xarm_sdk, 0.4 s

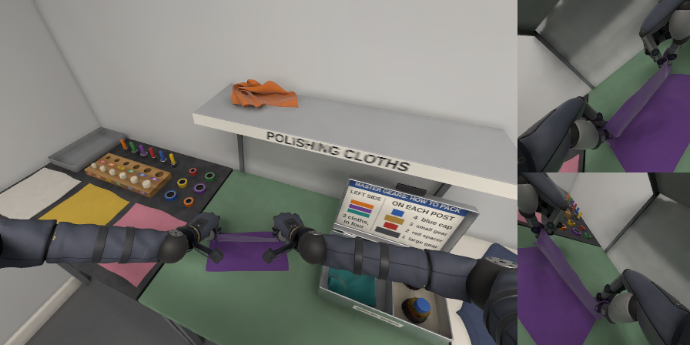R 529 -65 77, 22 7 -97, 92 32 23, 0, tips 17 41 124, 27 48 125, 7 48 126, -10 43 56, -22 42 51. L 530 139 77, 22 -6 -97, -92 33 -22, 0, tips 15 -42 125, 25 -47 125, 6 -50 125, -10 -43 56, -22 -42 51. Head 0 43. Camera 133 0 721, 73 0 -68, 0 -100 0
right.set_servo_cartesian([529.5, -65.1, 76.8, 166.6, 0.0, 109.0])
right.set_gripper_position(0)
right.move_thumb(16.7, 41.3, 124.5)
right.move_index(26.8, 48.1, 125.0)
right.move_middle(7.1, 48.2, 126.0)
right.move_ring(-10.0, 43.2, 55.9)
right.move_little(-21.9, 41.9, 51.0)
left.set_servo_cartesian([530.1, 139.0, 77.4, -167.0, 1.0, -109.6])
left.set_gripper_position(0)
left.move_thumb(14.7, -42.3, 124.8)
left.move_index(25.3, -47.4, 124.7)
left.move_middle(6.4, -49.8, 125.5)
left.move_ring(-10.1, -42.6, 55.7)
left.move_little(-21.9, -41.5, 51.0)
head.move(0.0, 43.0)

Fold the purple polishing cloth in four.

right.set_servo_cartesian([502.8, -64.8, 44.6, 165.5, 0.1, 107.7])
right.set_gripper_position(2)
right.move_thumb(18.6, 70.0, 110.6)
right.move_index(18.9, 35.0, 119.0)
right.move_middle(4.1, 33.9, 117.4)
right.move_ring(-10.2, 43.5, 55.8)
right.move_little(-21.4, 41.8, 51.2)
left.set_servo_cartesian([505.1, 139.8, 45.8, -165.4, 0.1, -108.8])
left.move_thumb(18.1, -72.6, 109.7)
left.move_index(19.0, -33.9, 118.8)
left.move_middle(4.6, -35.6, 116.9)
left.move_ring(-10.6, -42.4, 55.8)
left.move_little(-21.5, -41.5, 51.0)
